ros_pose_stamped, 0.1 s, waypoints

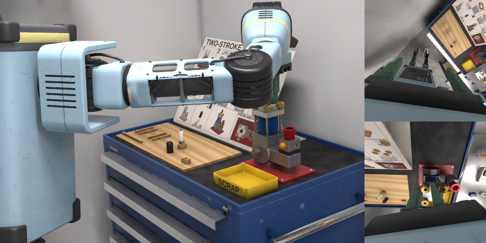R 395 -539 175, 0 0 -100, -34 -94 0, 26. L 361 -10 478, 0 0 -100, 0 -100 0, 110. Base. Camera -997 -889 558, 88 37 -29, 37 -93 -6
right_pose: {position: {x: 0.3953, y: -0.5392, z: 0.1751}, orientation: {x: -0.985, y: 0.171, z: -0.001, w: 0.001}}
right_gripper: {position: 0.0260}
left_pose: {position: {x: 0.3608, y: -0.0105, z: 0.4779}, orientation: {x: -1.000, y: 0.000, z: -0.002, w: 0.001}}
left_gripper: {position: 0.1100}
base: {forward: 0.0000, left: 0.0000, turn_left: 0.000}

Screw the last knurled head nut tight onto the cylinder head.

right_pose: {position: {x: 0.3953, y: -0.5390, z: 0.1750}, orientation: {x: -0.984, y: 0.178, z: -0.001, w: 0.001}}
right_gripper: {position: 0.0090}
left_pose: {position: {x: 0.3605, y: -0.0101, z: 0.4780}, orientation: {x: -1.000, y: 0.000, z: 0.000, w: 0.000}}
base: {forward: -0.0005, left: -0.0005, turn_left: 0.000}
